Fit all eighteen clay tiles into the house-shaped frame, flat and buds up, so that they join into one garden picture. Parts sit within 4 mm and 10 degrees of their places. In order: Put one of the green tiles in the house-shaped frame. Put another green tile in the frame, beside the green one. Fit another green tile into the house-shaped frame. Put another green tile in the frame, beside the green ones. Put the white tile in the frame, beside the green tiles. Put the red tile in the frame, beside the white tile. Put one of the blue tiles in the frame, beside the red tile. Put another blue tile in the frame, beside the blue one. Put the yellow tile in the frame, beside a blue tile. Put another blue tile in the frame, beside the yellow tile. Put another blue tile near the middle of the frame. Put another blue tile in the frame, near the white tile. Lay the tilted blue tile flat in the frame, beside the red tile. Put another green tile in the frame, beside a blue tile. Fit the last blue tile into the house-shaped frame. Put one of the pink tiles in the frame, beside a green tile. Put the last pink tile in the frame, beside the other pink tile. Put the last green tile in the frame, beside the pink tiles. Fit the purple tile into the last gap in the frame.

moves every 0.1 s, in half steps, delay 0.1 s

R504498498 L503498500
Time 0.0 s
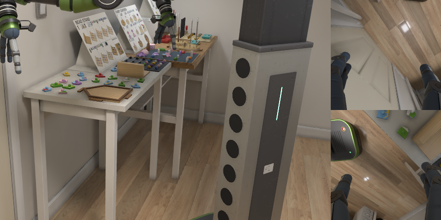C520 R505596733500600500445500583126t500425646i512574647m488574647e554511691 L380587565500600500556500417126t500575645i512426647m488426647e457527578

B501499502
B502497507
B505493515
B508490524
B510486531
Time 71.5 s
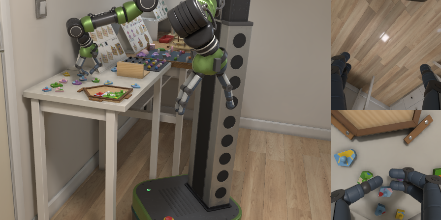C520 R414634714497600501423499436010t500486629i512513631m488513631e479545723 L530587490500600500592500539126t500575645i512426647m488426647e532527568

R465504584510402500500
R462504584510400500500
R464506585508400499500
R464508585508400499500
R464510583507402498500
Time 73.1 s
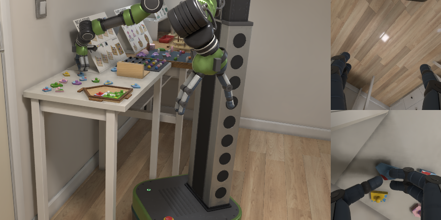C520 R399641749497600504556505417010t500486629i512513631m488513631e487547729 L530587490500600500592500539126t500575645i512426647m488426647e532526568

R502514501
R502520501
R500520503
R500516503
R499512502
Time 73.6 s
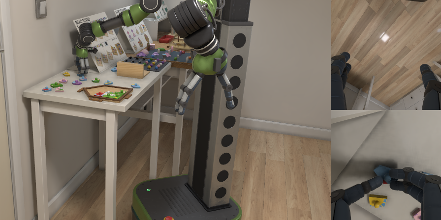C520 R399644749497600504556505417010t500486629i512513631m488513631e486546729 L530587490500600500592500539126t500575645i512426647m488426647e532526568

hold
hold
hold
Rt500504500i500496500m500496500
Ri500495500m500495500
Rt500504500i500495500
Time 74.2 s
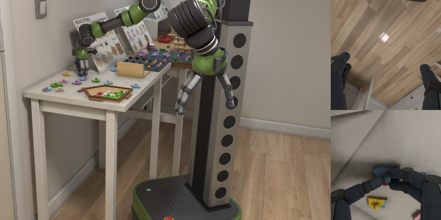C520 R399645749497600504556505417006t500488629i512511630m488511630e484546730 L530587490500600500592500539126t500575645i512426647m488426647e532526568

Rt500499500i500495500m500495500
Ri500495500m500499500
Rt500501499i500499499
Rt500503499m500500499
hold
Ri500499499
R502496504
R503492502
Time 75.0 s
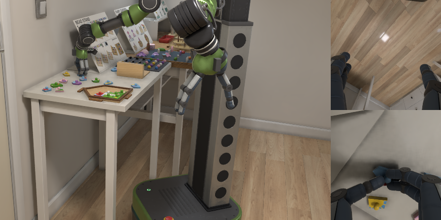C520 R399645749497600504556505417002t500490629i512509630m488508630e484546730 L530587490500600500592500539126t500575645i512426647m488426647e532526568

R502486501
R500480500
R499484502
hold
hold
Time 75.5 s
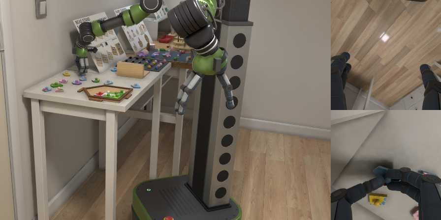C520 R399642749497600504556505417002t500489629i512509630m488509630e486547729 L530587490500600500592500539126t500575645i512426647m488426647e532526568

hold
R500488503
R503476500500502500500
R507468488499514504500
R513466472501530508500
